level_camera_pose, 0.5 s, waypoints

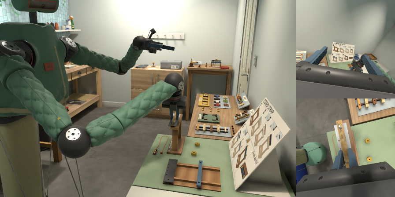R 135 439 1215, 8 93 37, 97 0 -23, 17. L 102 120 1476, 73 7 -68, -66 -16 -73, 110. Base. Camera 597, 0 27 96, 100 -1 0
R534610554508593537597500477017 L525530619573507432434484427110 B500500500

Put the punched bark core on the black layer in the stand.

R534610554508593537597500477032 L525530619573507432434485427110
